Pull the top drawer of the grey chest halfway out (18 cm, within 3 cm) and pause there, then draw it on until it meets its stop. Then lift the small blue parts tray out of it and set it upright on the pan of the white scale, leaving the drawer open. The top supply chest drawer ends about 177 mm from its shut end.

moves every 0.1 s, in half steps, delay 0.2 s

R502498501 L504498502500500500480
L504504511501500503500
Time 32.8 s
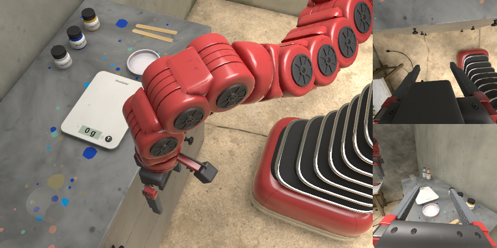C558 R479639446423507436437509577080e581632493 L481658310500600500538500593080e525595329

L507516530e527526491
L513536555501498507500e545548482
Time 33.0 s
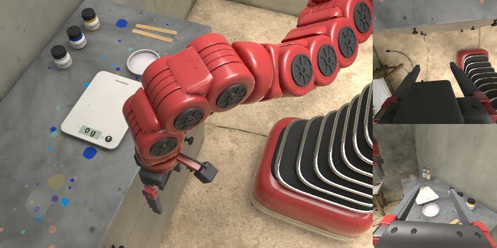C558 R479639446423507436437509577080e581632493 L481658310500600500538500593080e525595329

L517554582504498511500e559568480
Re498502499 L520568604506498514500e568578494
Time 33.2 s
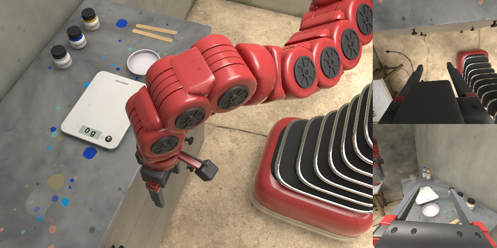C558 R478639446423507436437509577080e581632493 L481659312499600500537500593060e527596329

L525576615510498516500e569580505
R504496502 L524578622512500517500
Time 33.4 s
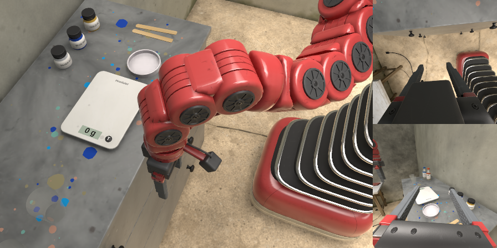C558 R478639446423507436437509577080e581632493 L482662316497600500537501593060e531601327

L524578623511500519500
L524578623510500521500
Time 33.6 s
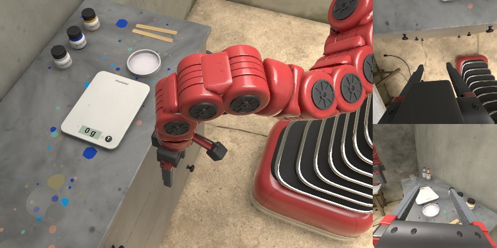C558 R478639446423507436437509577080e581632493 L484670327492600502536501593060e537607327

L523578621510498521500
L520576622511498523500
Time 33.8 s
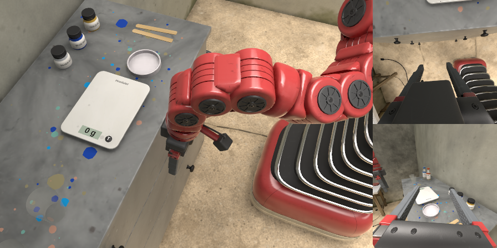C558 R479639446423507436437509577080e581632493 L485677337487599504537501593060e542613329

L521578620513500524500
L521576620512500526500
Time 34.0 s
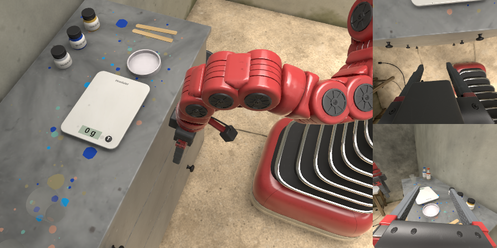C558 R479639446423507436437509577080e581632493 L487683346482598506536501593060e547619332

L521576620512500526500
L521576620513500529500e562562546
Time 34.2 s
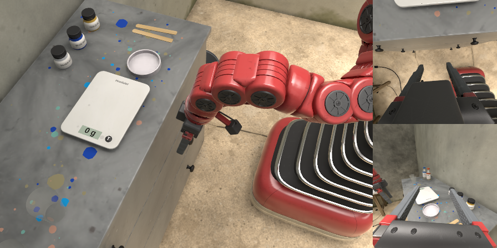C558 R479639446423507436437509577080e581632493 L488688354477597508536501593060e552625336

L522576618513502529500
L520574617512502530500
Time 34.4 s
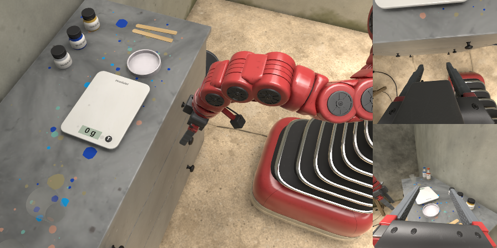C558 R479639446423507436437509577080e581632493 L490696366469594512536500593060e557630340

L520574617513502533500
L518574616513502533500
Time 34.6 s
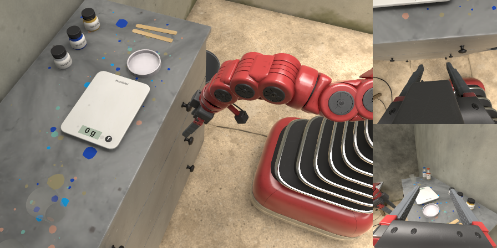C558 R479639446423507436437509577080e581632493 L491700373463592514536500593060e562634344

L520572613513502536500
L520564604513502533500
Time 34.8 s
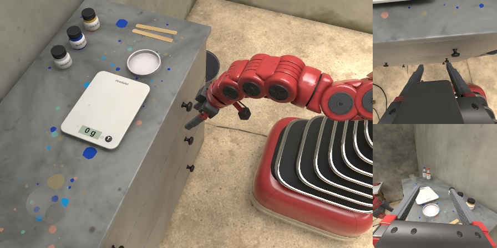C558 R479639446423507436437509577080e581632493 L493708384454587518536500593060e567640348

L520554586511502528500
L516536562508502520500
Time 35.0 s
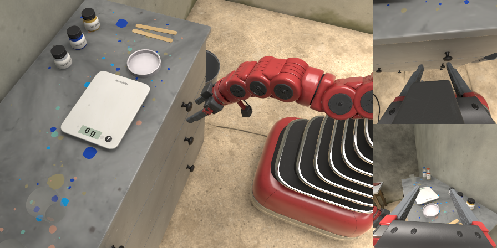C558 R479639446423507436437509577080e581632493 L493714394446582521536500593060e572646353

L510518538
L507508517502502505500
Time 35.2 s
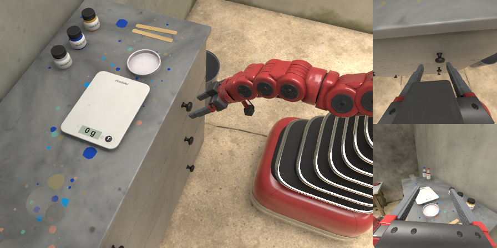C558 R479639446423507436437509577080e581632493 L495718400440577523537500593060e577652359

L502502505
hold
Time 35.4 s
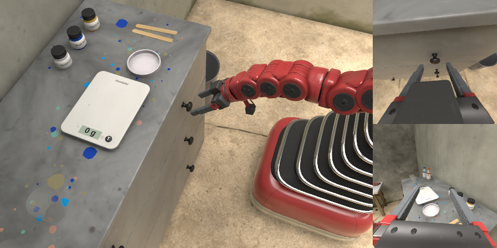C558 R479639446423507436437509577080e581632493 L496720403438575525537500593060e580654363

hold
hold
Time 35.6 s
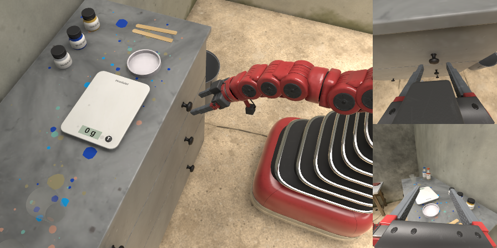C558 R479639446423507436437509577080e581632493 L496720404438574525537500593060e580655363

hold
L503496499
L503494499
hold
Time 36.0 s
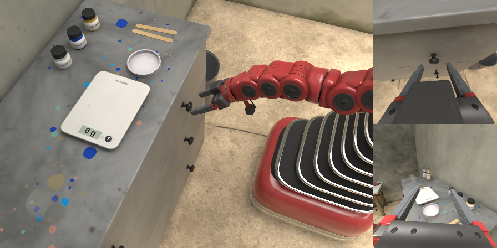C558 R479639446423507436437509577080e581632493 L496720404438574525538500593060e580655363

hold
hold
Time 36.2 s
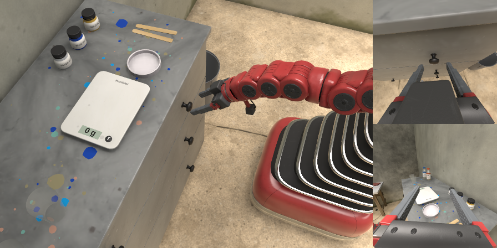C558 R479639446423507436437509577080e581632493 L496720403438574525538500593060e580655363

L489512504500500500492
L476526508
L462540513
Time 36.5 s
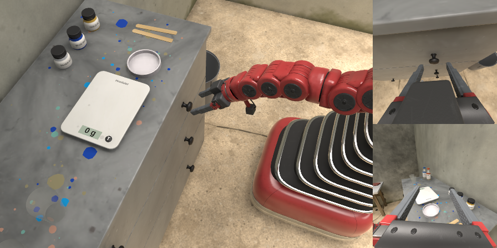C558 R479639446423507436437509577080e581632493 L496720403438574525538500593060e581654363

L459546515
L462544513
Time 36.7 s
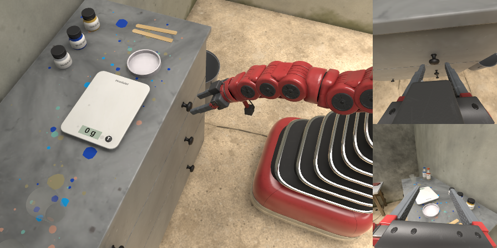C558 R479639446423507436437509577080e581632493 L494722404438574525538500593052e579655364

L467534513
L483524507
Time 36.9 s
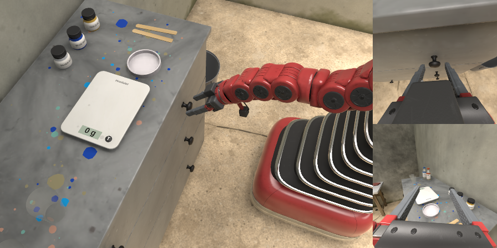C558 R479639446423507436437509577080e581632493 L491726405438574525538500593052e575656366

L491512504
hold
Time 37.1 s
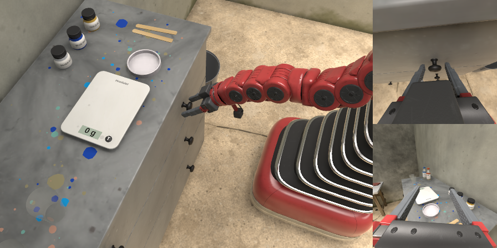C558 R479639446423507436437509577080e581632493 L488728406438574525538500593052e571657368

L499496502500500500460
L500496500498500499460
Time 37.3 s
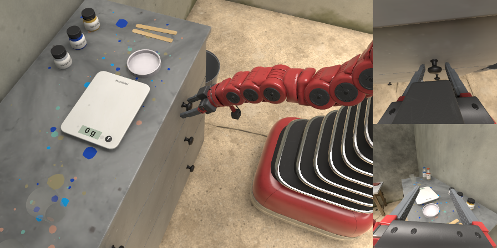C558 R479639446423507436437509577080e581632493 L487731407438574525538500593052e570658369

L501496498500500500460
L502498501500500500466
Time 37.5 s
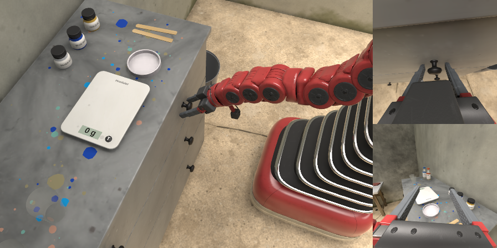C558 R479639446423507436437509577080e581632493 L486731407438574525538500593047e569658370

hold
hold
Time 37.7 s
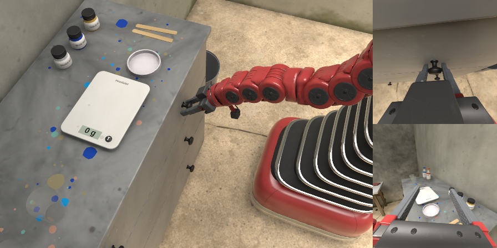C558 R479639446423507436437509577080e581632493 L486731407438575525538500593034e569658370

hold
L508498497
L513498496
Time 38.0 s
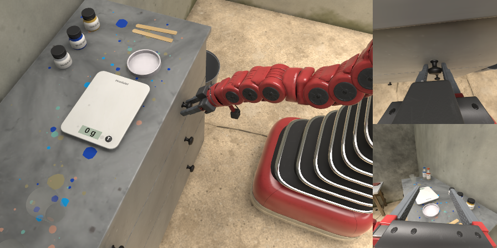C558 R479639446423507436437509577080e581632493 L486731407438575525538500593034e569658370

L522498491
L530498488
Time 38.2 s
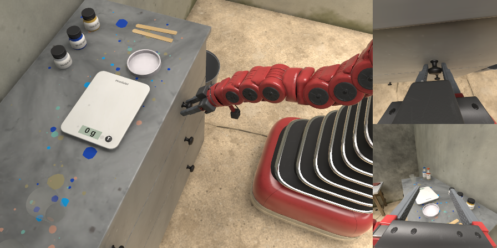C558 R479639446423507436437509577080e581632493 L486731407438574525538500593034e569658370

L538498486
L549498482
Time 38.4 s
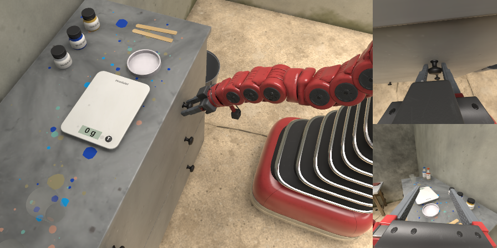C558 R478639446423507436437509577080e581632493 L487731407438574525538500593034e570658369

R504496500 L561498477
L571498473
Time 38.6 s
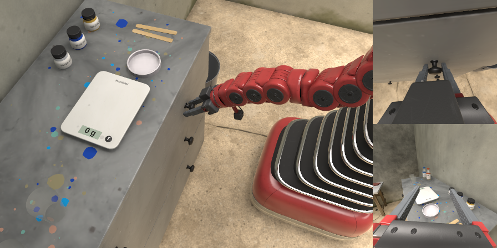C558 R478639446423507436437509577080e581632493 L489731406438574525538500593034e572658368

L583498468
L588498466
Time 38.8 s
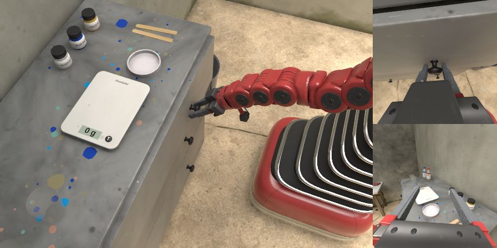C558 R478639446423507436437509577080e581632493 L494731403438575525538500593034e576658367

L597498461
L600498460
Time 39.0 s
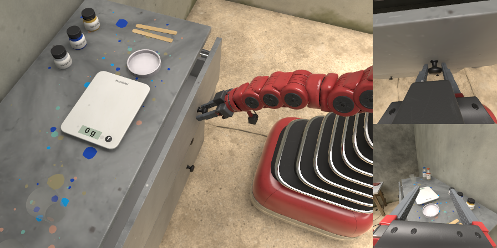C558 R478639446423507436437509577080e581632493 L499730402438575525538500593034e582658364

R505496498 L599500462
L594500464
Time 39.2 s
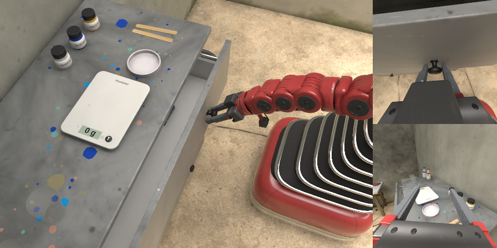C558 R478639446423507436437509577080e581632493 L506730399438575525538500593034e589657362

L586500467
L574500472
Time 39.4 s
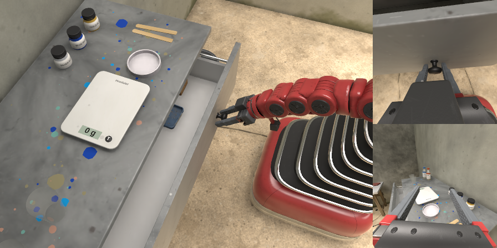C558 R478639446423507436437509577080e581632493 L514730396438574525538501593034e596656359

L555500478
R502498501 L541500485
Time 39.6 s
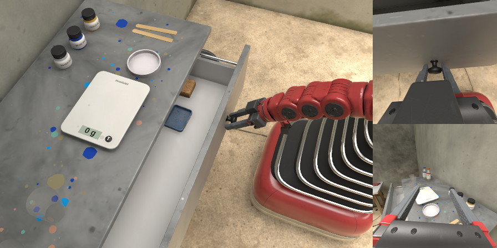C558 R479639446423507436437509577080e581632493 L521730393438574525538501593034e603654357

L527500491
hold
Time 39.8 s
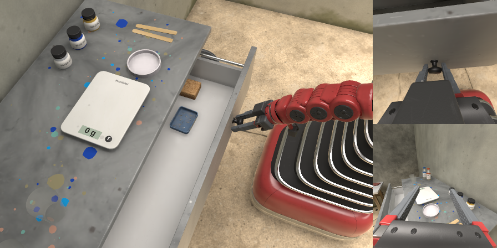C558 R479639446423507436437509577080e581632493 L527730390438574525538501593034e607653355

hold
hold
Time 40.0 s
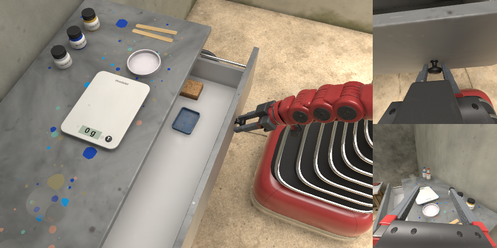C558 R479639446423507436437509577080e581632493 L528730390438574525538501593034e609653355

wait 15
L519500494
L532500489
L555500480
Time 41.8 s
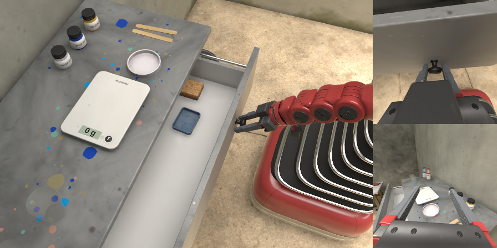C558 R479639446423507436437509577080e581632493 L528730390438574525538501593034e609653355

L575500470
L594500464
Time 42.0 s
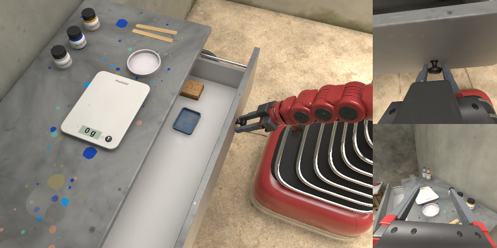C558 R478639446423507436437509577080e581632493 L528730390438574525538501593034e610653354

L605500459
L613500456
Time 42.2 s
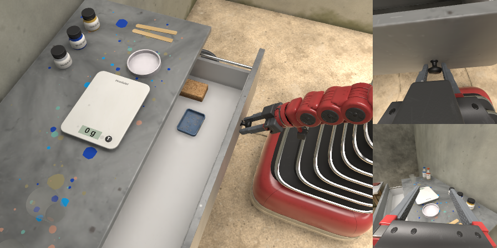C558 R478639446423507436437509577080e581632493 L532730388438574525538501593034e614651353

L616500455
L608500458
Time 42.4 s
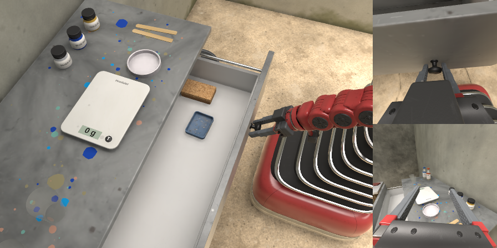C558 R479639446423507436437509577080e581632493 L541730385437574525538500593034e620649351

L599500462
L580500470
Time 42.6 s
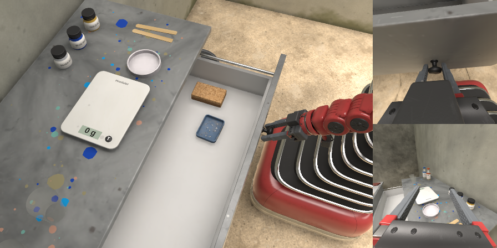C558 R479639446423507436437509577080e581632493 L548730382437574525538500593034e627646349

L563500476
L549500482
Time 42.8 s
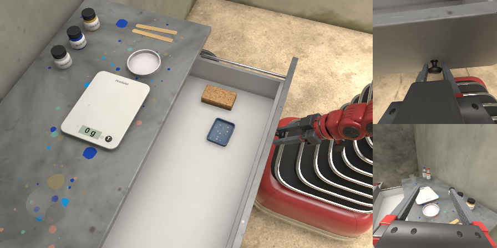C558 R479639446423507436437509577080e581632493 L556730378437574525538500593034e633643347

L540500487
L536500487
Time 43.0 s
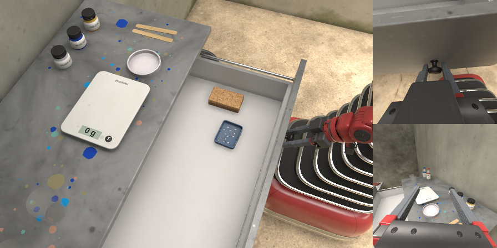C558 R479639446423507436437509577080e581632493 L563730375437574525538500593034e637641346

L532500489
L524500492
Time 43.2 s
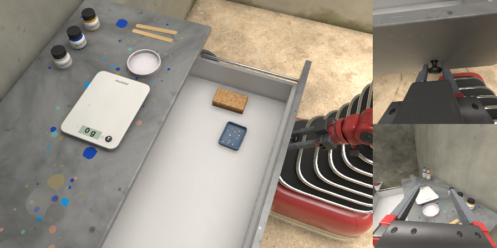C558 R479639446423507436437509577080e581632493 L566730375437574525538500593034e638640346

hold
hold
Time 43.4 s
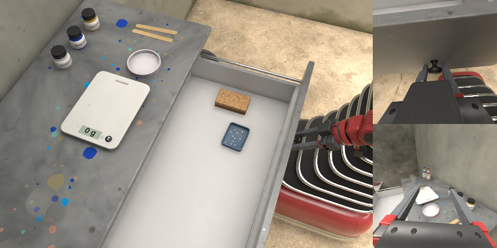C558 R479639446423507436437509577080e581632493 L568730374437574525538500593034e640640346

hold
L516500495499500497522
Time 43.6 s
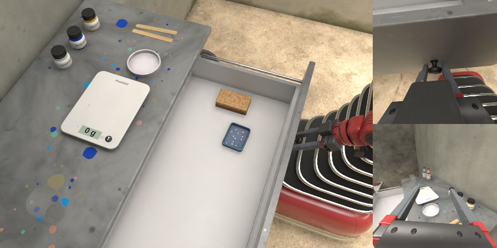C558 R478639446423507436437509577080e581632493 L568730373437574525538500593034e640640346

hold
hold
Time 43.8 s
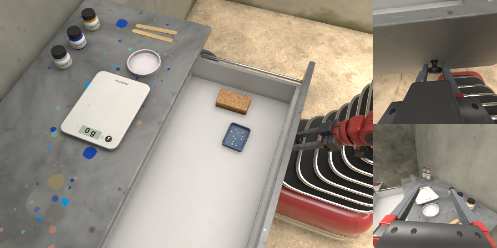C558 R478639446423507436437509577080e581632493 L569730373437574525538500593034e640640346

hold
hold
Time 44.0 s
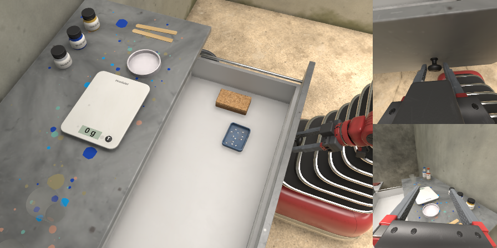C558 R479639446423507436437509577080e581632493 L570730373438574525538500593049e640639345

L500500500
hold
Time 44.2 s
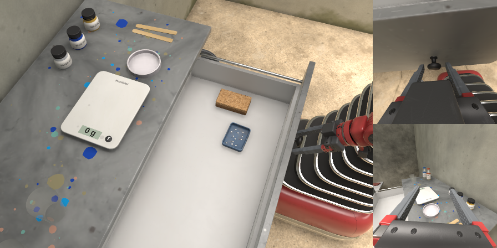C558 R479639446423507436437509577080e581632493 L571730373438575525538500593056e641639345

hold
hold
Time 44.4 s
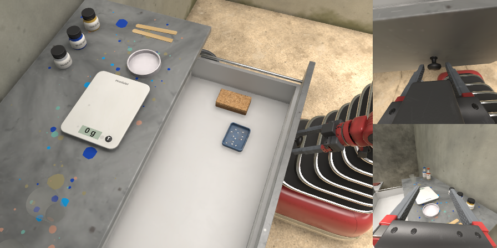C558 R479639446423507436437509577080e581632493 L571730373438575525538500593056e641639345

hold
R503488499e500490500 L500488500e501492503
R503472499e500474500 L500474500e501476503
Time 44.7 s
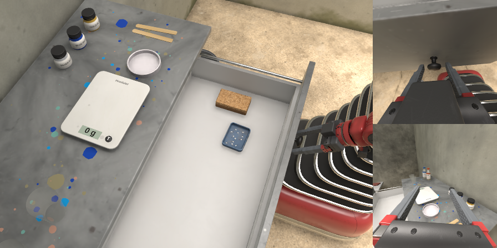C558 R479639446423507436437509577080e581632493 L571730373438575525538500593056e641639345

R503454499e499456502 L500454500e504456502
R503436499e500444504 L503438499e505444498
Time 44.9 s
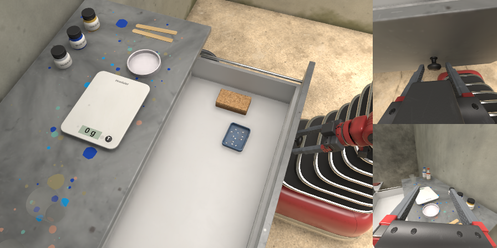C558 R479638446423507436437509577080e581632493 L570730373438575525538500593056e641639345

R503438499e501444503 L503438499e505442498
R503442499e500448500 L502442501e503446499
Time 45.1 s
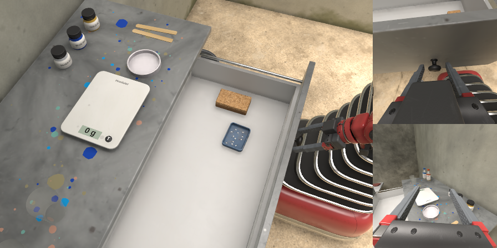C558 R479636446423507436437509577080e581629493 L570727373438575525538500593056e641636346

R502448501e501450498 L500448500e500450500
R500448500e501450498 L500448500e500450500
